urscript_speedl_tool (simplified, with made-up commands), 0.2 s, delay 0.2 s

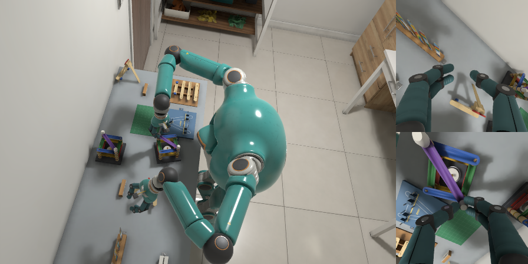R -11 1296 885, 0 100 0, -86 -1 -52, 8, tips 0 -13 145, 12 11 146, -12 14 147. L -93 1209 489, -55 83 -8, -49 -24 84, 29, tips 0 24 145, 12 -23 146, -12 -23 146. Base. Camera 1421, 11 81 57, 99 -14 0

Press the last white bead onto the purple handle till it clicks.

right: speedl(in_tool([0.000, 0.000, 0.000, 0.00, 0.00, 0.00]), a=5)
right: rq_move(255)
right: set_thumb([0.000, 0.000, 0.000])
right: set_index([0.000, 0.000, 0.000])
right: set_middle([0.000, -0.005, 0.002])
left: speedl(in_tool([0.000, 0.000, 0.000, 0.00, 0.00, 0.00]), a=5)
left: rq_move(195)
left: set_thumb([0.000, 0.000, 0.000])
left: set_index([0.000, 0.000, 0.000])
left: set_middle([0.000, 0.000, 0.000])
set_base([0.000, 0.000, 0.00])
